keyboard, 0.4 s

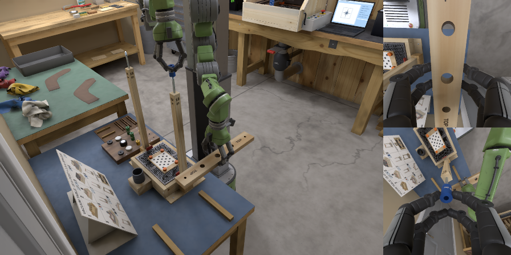R -88 370 841, 4 99 -16, 97 0 22, 16, tips 19 -17 146, 18 15 146, -18 6 142, -18 -5 142. L 56 710 758, 0 100 0, 66 0 -75, 47, tips 18 31 146, 18 -32 146, -18 -32 146, -18 32 146. Base. Camera 1663, -4 60 80, 100 6 0

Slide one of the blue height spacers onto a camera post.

R> f25 j1 x15 L> x15
